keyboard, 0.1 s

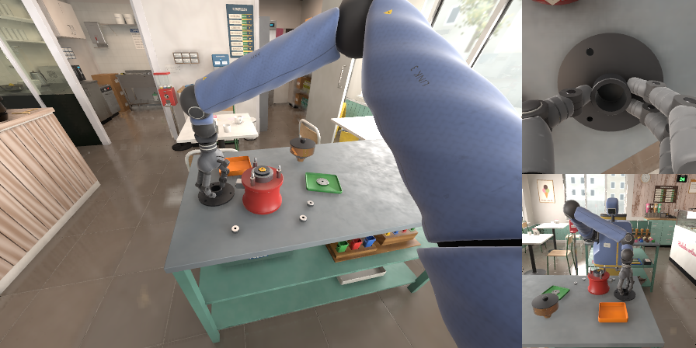R -187 460 564, 0 100 0, -55 0 -84, 42, tips 0 -32 176, 15 32 178, -15 33 178. Camera 1336, 0 57 82, 100 0 0

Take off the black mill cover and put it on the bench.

> f2 x15
